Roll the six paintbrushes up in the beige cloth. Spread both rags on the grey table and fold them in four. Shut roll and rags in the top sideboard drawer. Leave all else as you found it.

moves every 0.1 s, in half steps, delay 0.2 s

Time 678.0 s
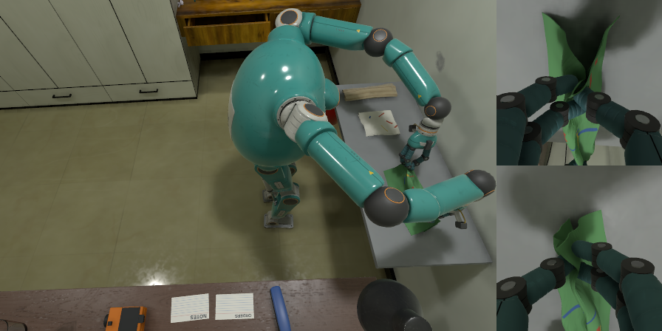C558 R643725336501600500400501496000t500490646i512501646m488501647e573653315 L642726388498596471600502501000t500504645i512491646m488501645e606654468

R508476513499500496500 L506476513499500496500
R509480519499500494500 L508478517499500496500
R511482521501500494500 L511480521499500494500
R513480522501500494500 L511480523501500494500
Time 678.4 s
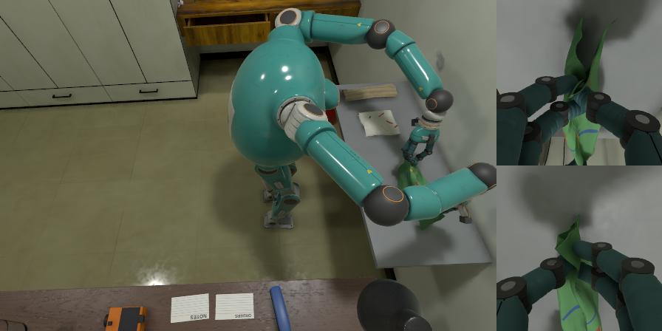C558 R644720338505600500400505496000t500490646i512501646m488501647e572651315 L643720390502596471600498501000t500503645i512491646m488501645e607649471

R513482524499500494500 L513482522501500494500
R513486524499500494500 L513486522501500494500
R515490522501500494500 L515490524499500494500
R517492522501500494500 L517492524499500494500
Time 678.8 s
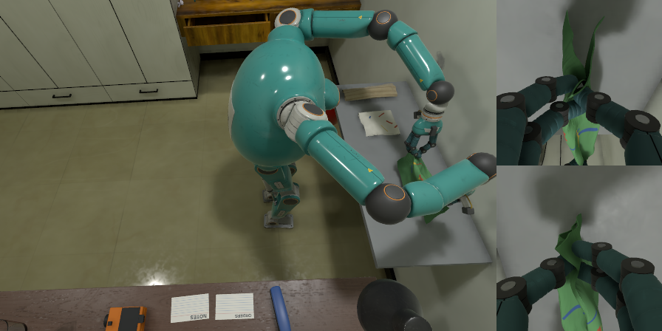C558 R647715343509600500401509496000t500490646i512501646m488501647e573650315 L645716395507595471600493501000t500504645i512491646m488501645e608644476

R517496522 L519496522
R519500524499500496500 L519498522501500496500
R519502522499500494500 L519500522501500496500
R519500522 L519500522499500494500
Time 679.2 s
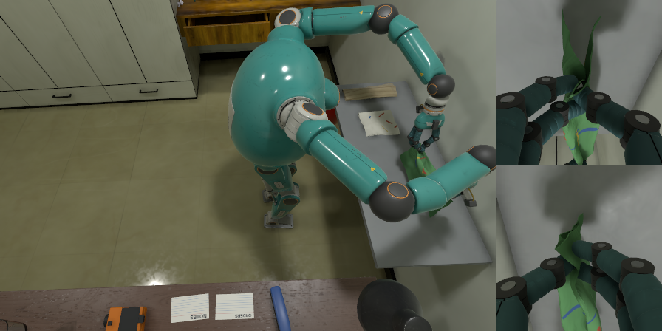C558 R651714348513599500401513496000t500490646i512501646m488501647e575650317 L649715400510595471599490501000t500503645i512491646m488501645e609641481

R519500522501500496500 L519502522
R519500522501500496500 L519502522499500496500
R517502520499500496500 L519500520501500496500
R517500520499500496500 L517500518501500496500
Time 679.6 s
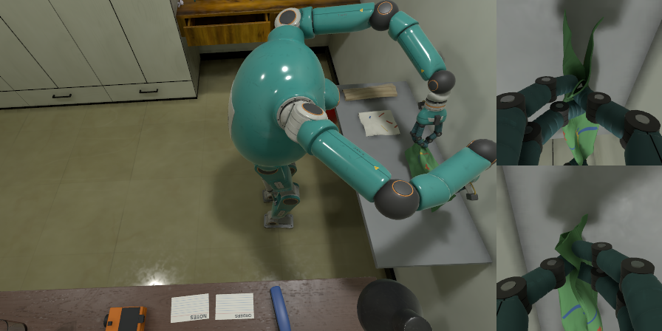C558 R655714353517599500401517496000t500490646i512501646m488501647e579651319 L654715404514595471599486501000t500504645i512491646m488501645e610640485

R517500520499500496500 L517500520499500496500
R517500518499500496500 L515502520499500496500
R514502516499500496500e511496509 L514502516
R512502515501500496500 L514500514500500498500
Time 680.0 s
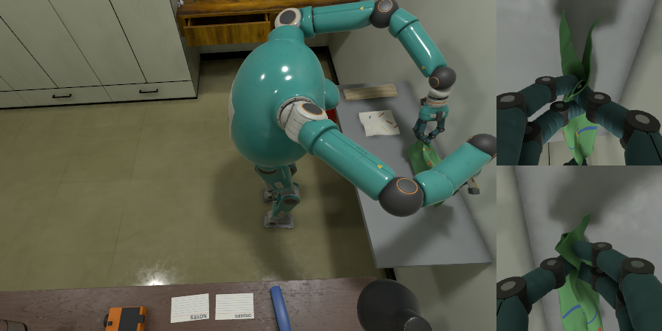C558 R659714358520598500402520496000t500490646i512501646m488501647e582652321 L657715409517594471599483501000t500504645i512491646m488501645e611640488

R507500509 L509500509
R503500504 L503500504500500498500
hold
hold
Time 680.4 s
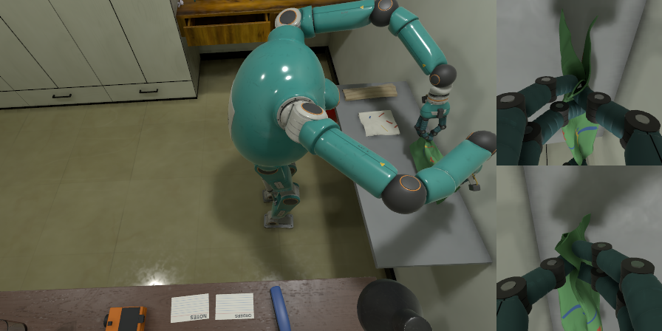C558 R661714360522598501402522496000t500490646i512501646m488501647e584652322 L660715411518594471598482501000t500504645i512491646m488501645e611640490

hold
hold
hold
hold
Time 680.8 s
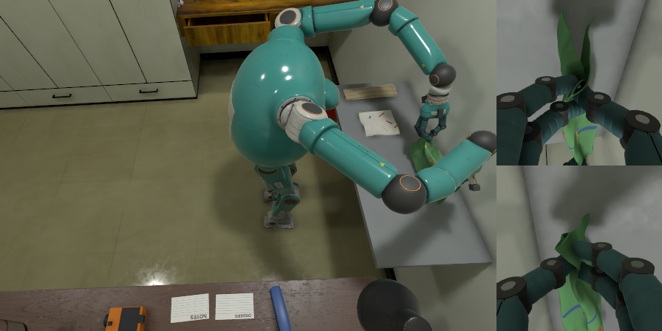C558 R661714360522598501402522496000t500490646i512501646m488501647e584652322 L660715411518594471598481501000t500504645i512491646m488501645e611640490

hold
hold
hold
hold
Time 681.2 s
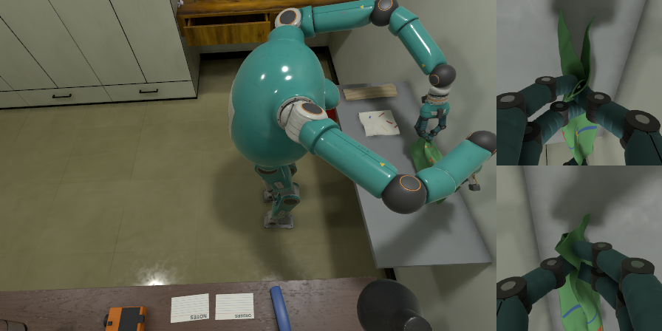C558 R661714360522598501402522496000t500490646i512501646m488501647e584652322 L660715411518594471598481501000t500504645i512491646m488501645e611640490

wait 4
R504504499 L504504501
R506508499 L506508501
R508512497 L506512501
R508512499 L508512501
R506512499 L508512501500498500500
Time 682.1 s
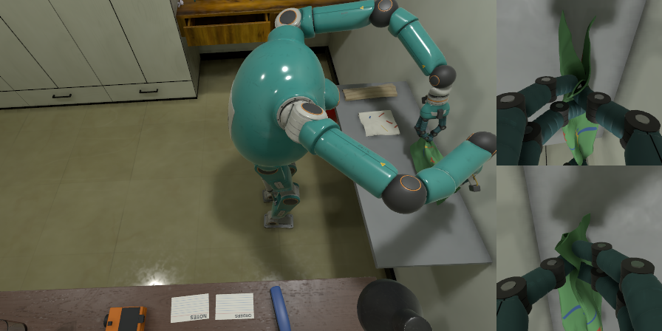C558 R662715360522598501402522497000t500490646i512501646m488501647e585653322 L660716412518594471598481501000t500504645i512491646m488501645e611641490

R508510499 L506510503
R508510497 L506510503
R506512497 L506512503
R504514499 L504514501
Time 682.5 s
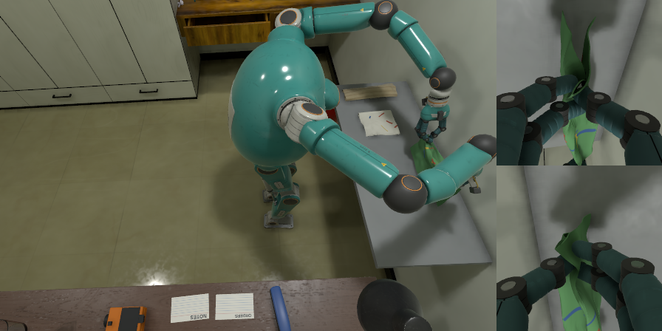C558 R664717360522598501402522496000t500490646i512501646m488501647e586654323 L662718412518594471598481502000t500503645i512491646m488501645e612643490

R502512500 L502512500
R498512500 L498512500
R496512501 L496512501
R492512499500500498500 L492512501
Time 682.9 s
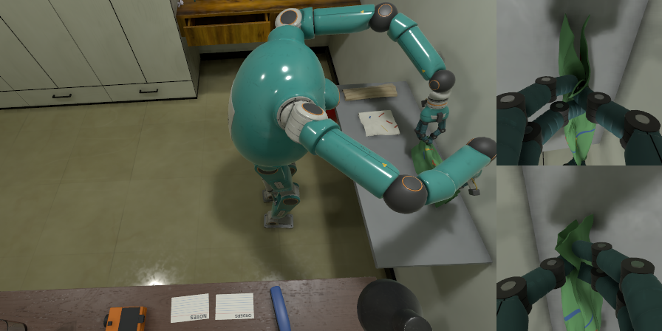C558 R665720359522598501402522496000t500490646i512501646m488501647e587655324 L663721412518594471598481502000t500503645i512491646m488501645e612645489

R490510499 L490512501
R488508500 L488510502
R488508500 L486508500
R486506500 L486506500
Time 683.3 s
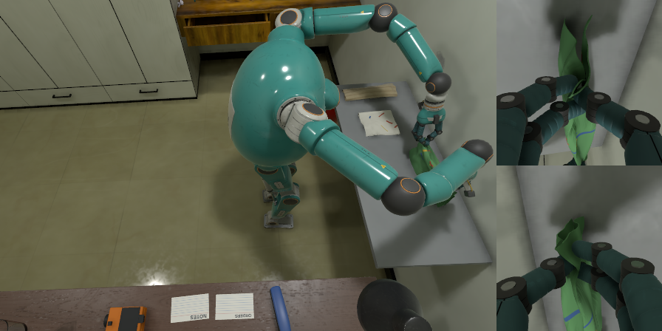C558 R663723359522597500403522496000t500490646i512501646m488501647e585656323 L661724412519594471598481502000t500503645i512491646m488501645e612645490

R484506500 L484504500
R484504500 L484504500
R484504500 L484504500
R484506500 L484504500
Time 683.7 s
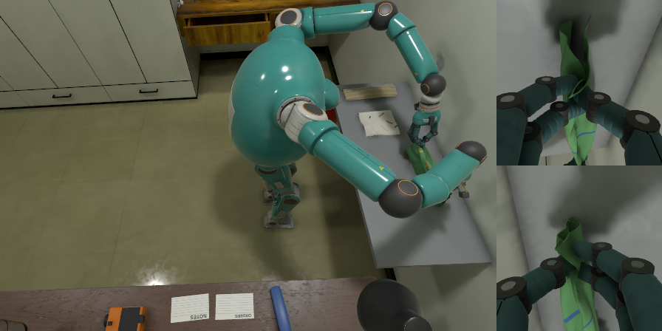C558 R660724359522597500403522496000t500490646i512501646m488501647e583656321 L658725412519594471598481502000t500503645i512491646m488501645e612644491

R482506498500500498500 L482504498500500498500
R482506498 L482506498
R484504498 L482506500
R484504500 L484506500
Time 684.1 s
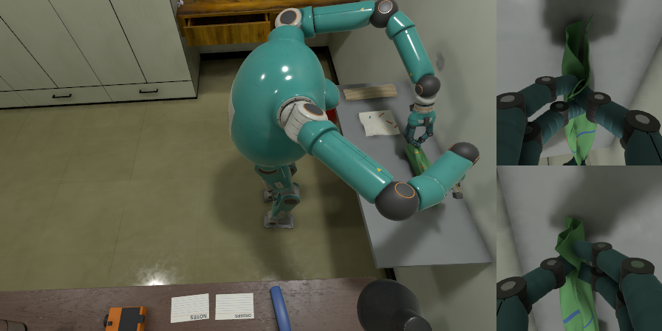C558 R656725359523597500403523496000t500490646i512501646m488501647e581656319 L654726412519594471598480502000t500503645i512491646m488501645e612642491

R484506500500500498500 L484506500502500498500
R482506500 L482506500
R482506498500500498500 L480506499500500498500
R484506500499500496500 L482506500500500498500
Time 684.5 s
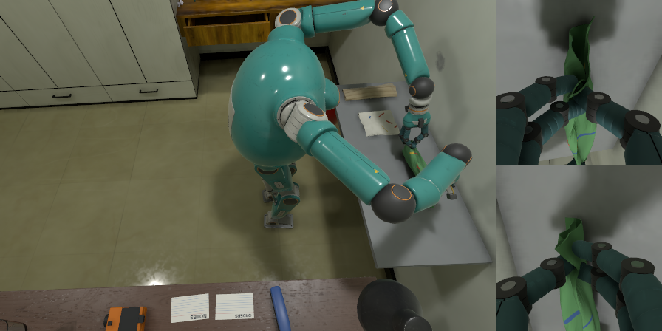C558 R652727359524597500403524496000t500490646i512501646m488501647e578655318 L650727412521594471598479502000t500503645i512491646m488501645e611640491

R482508500 L484506500499500496500e493482491
R482508498502500498500 L482508500e492480489
R482506498501500496500 L482508498502500498500e495484491
R482508500 L482508498502500498500e495490491
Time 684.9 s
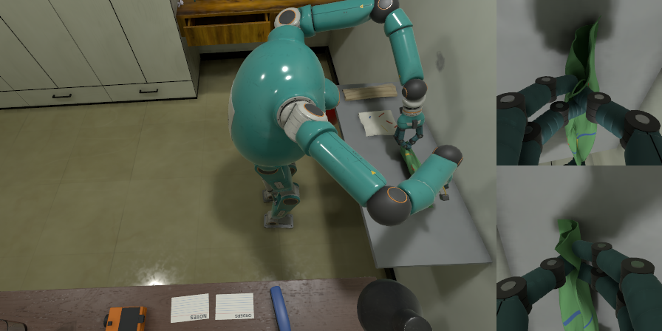C558 R648728359526596500404526496000t500490646i512501646m488501647e575655316 L647729412523593471597477502000t500503645i512491646m488501645e610637490

R484506500499500496500 L482506500499500496500e493486491
R484504500499500496500 L484504500499500496500
R480510501500500498500 L480512501502500498500
R484508498501500496500 L484508498501500496500
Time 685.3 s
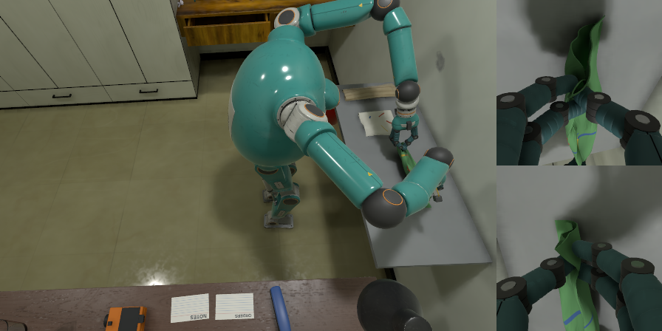C558 R645729359530596500405530496000t500490646i512501646m488501647e571654314 L643730412525592471597474502000t500503645i512491646m488501645e609633488

R484508498501500494500 L484508498499500494500
R484508498499500494500 L482510500499500494500
R484508500499500496500 L484508500501500494500
R484510500499500496500 L484508500501500496500
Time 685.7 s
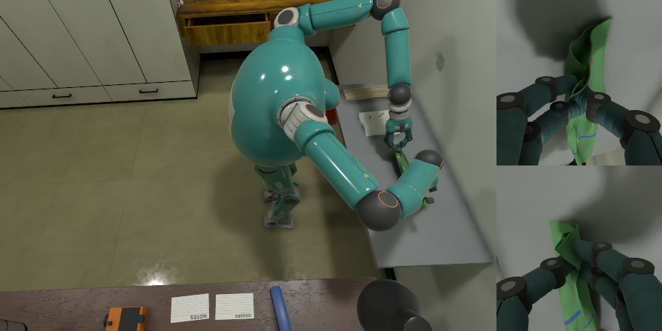C558 R641731359533594500406533497000t500490646i512501646m488501647e568653313 L639732412528592471596471502000t500503645i512491646m488501645e607631485

R484510498499500494500 L482510500499500496500
R484510498501500494500 L482510500499500494500
R484508500501500494500 L484508500
R484508500 L484508500501500496500
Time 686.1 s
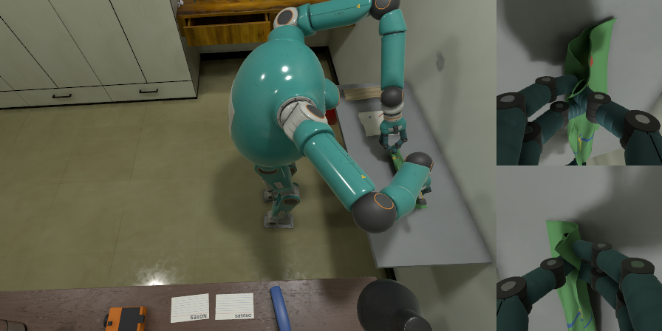C558 R638733359537593500407537496000t500490646i512501646m488501647e565653311 L635734412532590471594467502000t500503645i512491646m488501645e605628481

R484508500499500496500 L484510500501500494500
R486508500499500494500 L486510500501500494500e494498487
R486508500501500494500 L486508500499500494500e496500488
R486508500501500494500 L486508500499500494500
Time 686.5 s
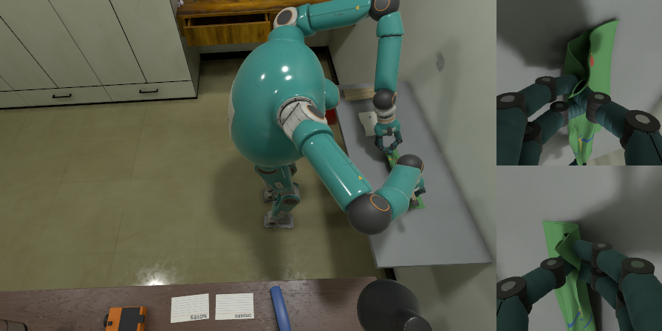C558 R634735359540592500408540496000t500490646i512501646m488501647e562652310 L632736412536589472593463501000t500503645i512491646m488501645e604628478

R486510500499500494500 L484510502501500494500
R486508500499500494500 L486508500501500494500
R486508498501500494500 L486510500501500494500
R486510498501500494500 L486510500499500494500
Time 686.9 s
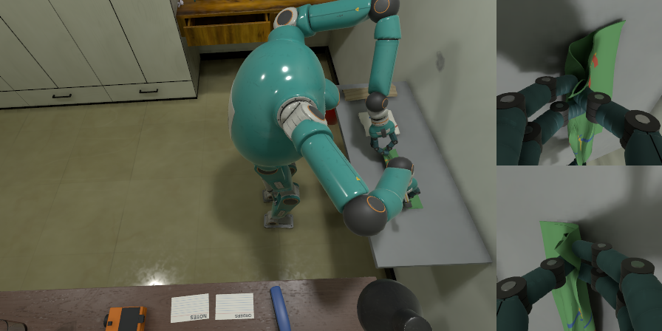C558 R631737359544590500410544496000t500490646i512501646m488501647e559652309 L629738412540587472591459501000t500503645i512491646m488501645e604629476

R488508500499500494500 L486508500499500494500
R488508500499500494500 L488508502501500494500
R488508500499500494500 L488508500501500494500
R486510500501500494500 L486510500
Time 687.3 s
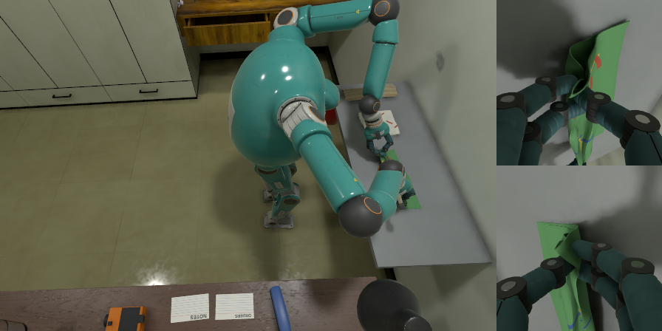C558 R628739359548588501413548497000t500490646i512501646m488501647e557652309 L626740412544585472589455501000t500503645i512491646m488501645e605631476

R488508500501500494500 L488510500499500496500
R488508500499500496500 L488508500499500494500
R488508500499500496500 L488506500499500494500
R488508500501500494500 L490508501501500494500e506520501
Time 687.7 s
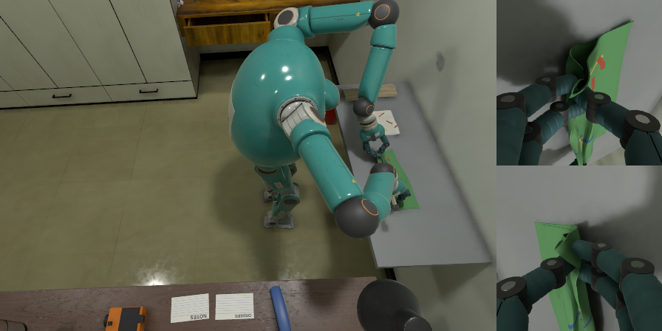C558 R626740358552585501415552497000t500490646i512501646m488501647e555652308 L624742412547584472587451501000t500503645i512491646m488501645e605634475

R488508502501500494500 L490508501501500494500e509524505
R490508501499500496500 L490508501
R490508499499500496500 L490508499499500496500
hold
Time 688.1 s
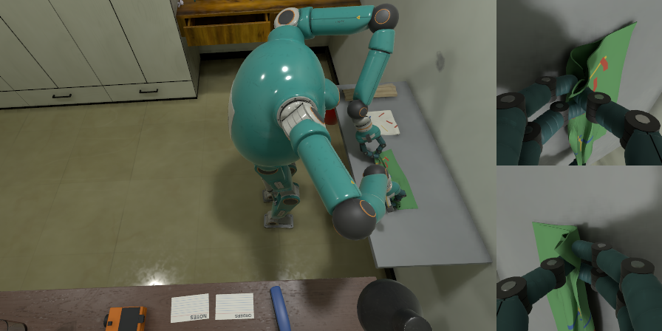C558 R623742359556583501417556497000t500490646i512501646m488501647e553653308 L621743412551582472585448501000t500503645i512491646m488501645e606638475

hold
hold
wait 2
Rm500483491 L498500500
R498500500t500515492i500492495m500491494 Lt500498498i500502499m500498500
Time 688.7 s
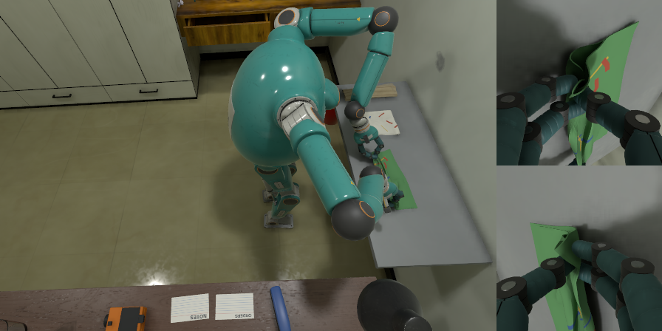C558 R622743358557582501418557497000t500490646i512501646m488501647e552653307 L620744412552581472584446501000t500503645i512491646m488501645e606639474

Rt500500498i500507499m500507499 L498500500t500509500i500495500m500487501
R498498500t500490500i500517500m500518500 L498498500t500517501i500490501m500480502
R498498498t500487501i500518501m500519500 L496498501t500518502i500490501m500482502
R496498499t500489501i500515501 Lt500511501m500488501
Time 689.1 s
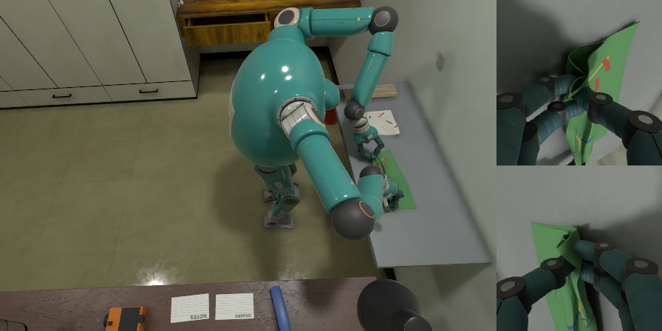C558 R622743359557582501418557497000t500490644i512505646m488504646e552653307 L620744412552581472584446501000t500507644i512488646m488496645e606639474

Rt500496500i500506500m500506500 L498500500
L498500500i500499500
hold
hold
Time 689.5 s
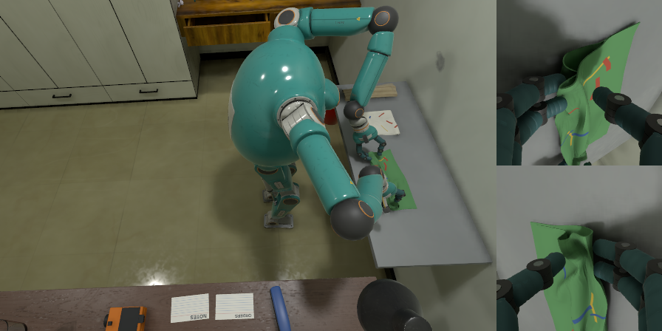C558 R621743358557582501418557497024t500479645i512520646m488520646e552653307 L619744412552581472584446501024t500521646i512480647m488481646e606639474

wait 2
R492498501500500502500 L492498499500500502500
R484498500501500504500 L486498498501500504500
R480496501499500508500 L482496498501500508500
R480496501499500510500 L482494500499500510500
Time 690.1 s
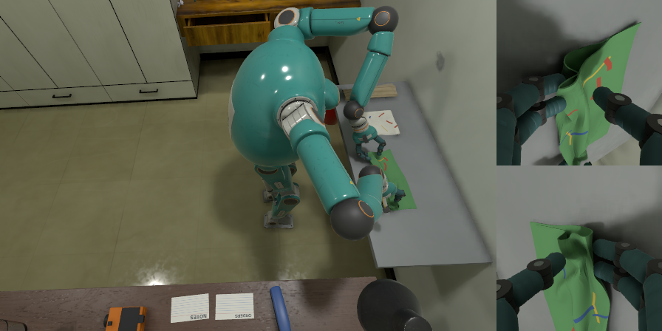C558 R621742358556583501417556497024t500479645i512520646m488520646e551652307 L618743412551581472585447501024t500521645i512480647m488480646e606639474

R482494500500500512500 L484492500499500510500
R484492498500500514500 L482492502500500514500e497482506
R486486498500500514500 L484488502500500516500
R490484499500500516500 L488482504500500516500
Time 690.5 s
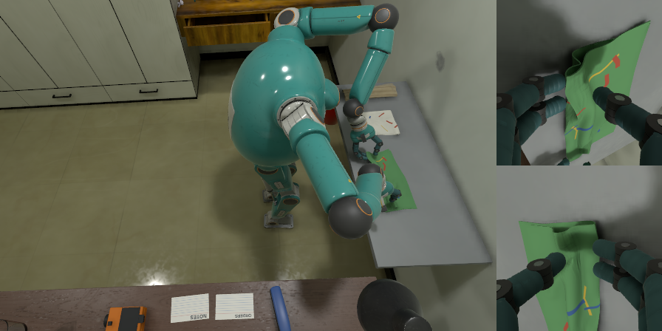C558 R616742358550586501414550497024t500479645i512520646m488520646e550650308 L615742412546584472588453501024t500521645i512480647m488480646e606637475

R494482499498500518500 L492480503500500516500
R496478501500500516500 L496478503498500516500
R500476498500500516500 L499476504498500516500
R502476498500500516500 L501476506500500516500e494468517
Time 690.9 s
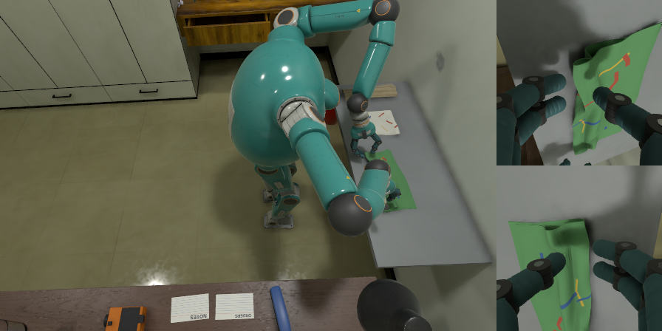C558 R613738358539592500408539496024t500479645i512520646m488520646e549647308 L611739412535589472593464501024t500521645i512480647m488480646e606632478

R502476502500500516500 L503476506502500516500e492468513
R504476501500500514500 L505476505502500514500e494476517
R506478503500498512500 L507476509502500512500e494480519
R509482505499496510500 L510482513503500510500e498486518
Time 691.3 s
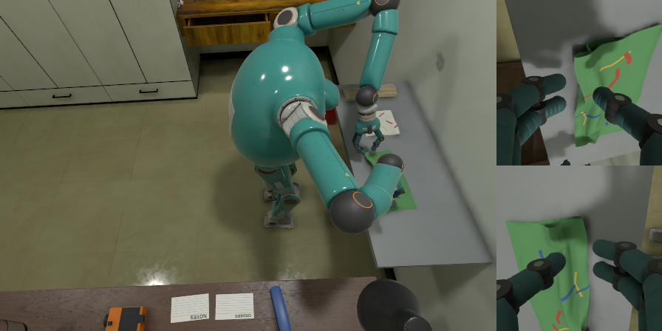C558 R613733358528596500404528497024t500479645i512520646m488520646e550645309 L611734414524593472597475502024t500521645i512480647m488480646e605626482

R513484506499494508500 L514484514505500507500e500492516
R515488506499494506500 L514486516507500505500
R515488508499494504500 L516486516508500503500
R513490508499494504500 L517490518508498503500
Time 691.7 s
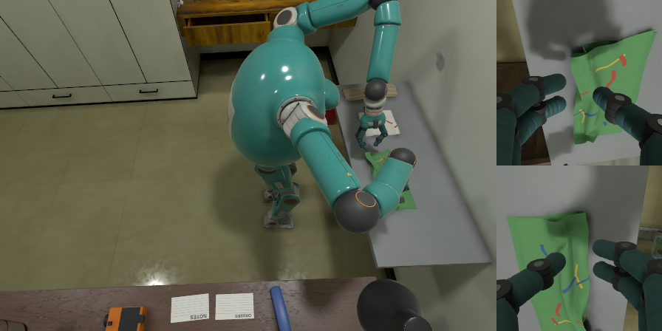C558 R615729359520598501402520494024t500479645i512520646m488520646e553646309 L613730416517595474599483501024t500521645i512480647m488480646e604623486

R515488508498494502500e519498506 L517488518508498503500
R517488508499494504500 L517488518508498503500
R515488508499492504500 L517488518508498503500
R515488506501492504500 L514486516506500503500
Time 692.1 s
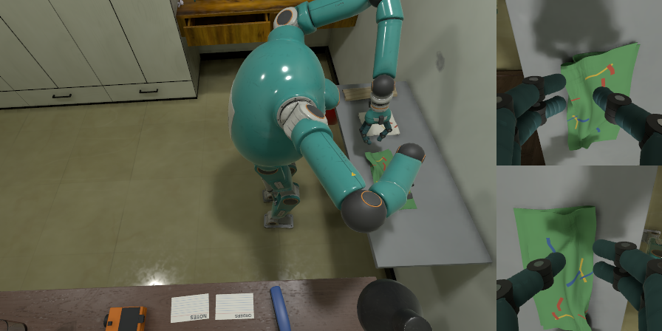C558 R618726361517598501402517489024t500479645i512520646m488520646e557646310 L617727420515597480599485501024t500521645i512480647m488480646e605623490

R515490506499494504500 L514488516506500503500
R513490508499494504500 L516488516508498503500
R515490506498494502500 L516488516508500503500
R515490506500494502500 L514488516506500503500
